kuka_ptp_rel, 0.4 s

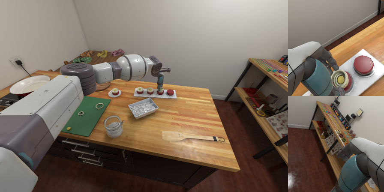R joints 125 102 -82 129 69 -102 65, 422 -585 1307, 0 0 -100, 69 -72 0, 119, tips 21 -14 152, 30 130 154, 6 130 155. L joints 94 22 -92 63 70 -57 46, 903 37 970, -17 -10 -98, -98 8 16, 47, tips 21 -22 153, 30 -92 154, 5 -87 155. Torso joints 539. Base. Head 12 41. Camera 149 17 1525, 74 15 -66, 20 -98 0

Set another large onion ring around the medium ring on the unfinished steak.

L: PTP_REL {A1 0.16, A2 0.76, A3 -1.10, A4 2.99, A5 -4.17, A6 0.81, A7 3.72}
L: GRIP(32.4)
